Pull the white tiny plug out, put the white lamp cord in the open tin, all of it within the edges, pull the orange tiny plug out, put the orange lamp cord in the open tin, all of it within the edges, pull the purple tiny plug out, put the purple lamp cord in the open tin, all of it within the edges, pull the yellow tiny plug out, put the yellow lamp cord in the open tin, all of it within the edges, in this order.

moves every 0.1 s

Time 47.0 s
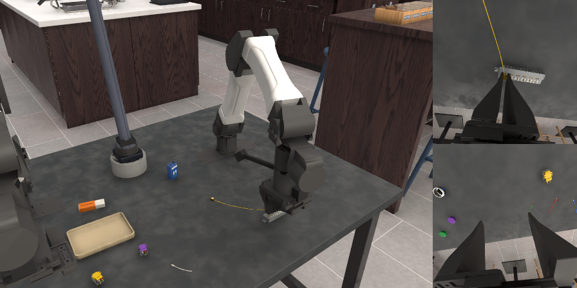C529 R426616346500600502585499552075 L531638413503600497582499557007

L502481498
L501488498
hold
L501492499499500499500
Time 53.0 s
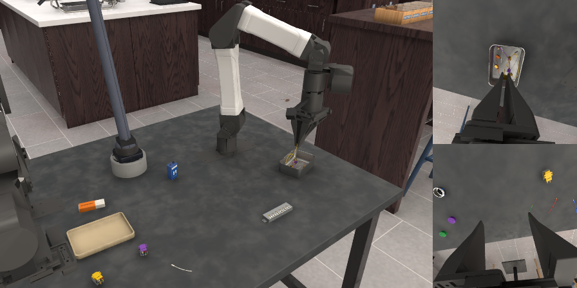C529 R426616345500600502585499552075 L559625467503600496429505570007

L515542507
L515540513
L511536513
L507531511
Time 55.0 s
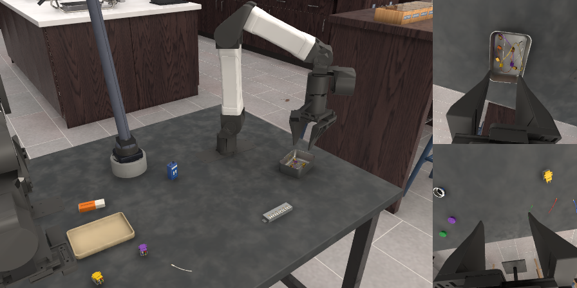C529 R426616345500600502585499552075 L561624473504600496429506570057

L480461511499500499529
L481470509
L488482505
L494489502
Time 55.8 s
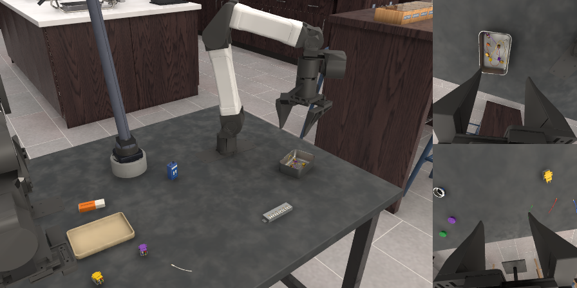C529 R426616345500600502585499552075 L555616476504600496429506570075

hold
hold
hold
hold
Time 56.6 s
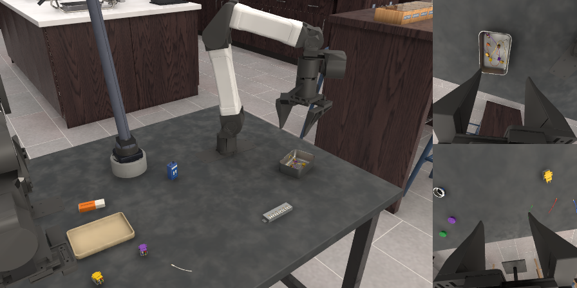C529 R426616345500600502585499552075 L555616476504600496429506570075

hold
hold
hold
hold
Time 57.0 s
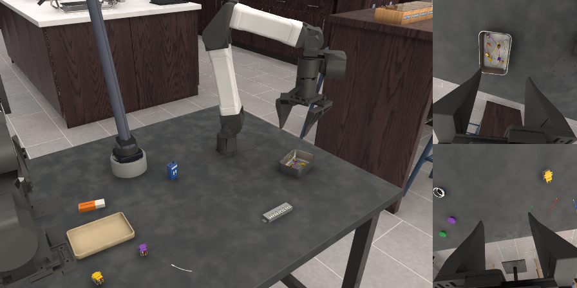C529 R426616345500600502585499552075 L555616476504600496429506570075

done
